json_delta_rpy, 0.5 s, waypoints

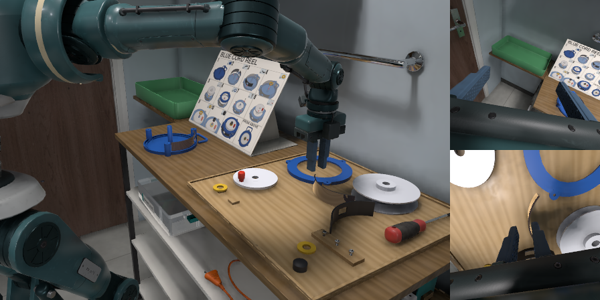R 296 -640 94, 0 -1 -100, 74 -67 1, 22. L 450 265 418, 87 -32 -38, -35 -94 -1, 110. Base. Camera -541 -697 459, 88 30 -38, 32 -95 0

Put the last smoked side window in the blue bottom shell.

{"right": {"position": {"x": -15.6, "y": -24.6, "z": -16.7}, "rotation": {"roll": -0.1, "pitch": 0.1, "yaw": 0.8}}, "left": {"position": {"x": 0.1, "y": 0.0, "z": -0.1}}}
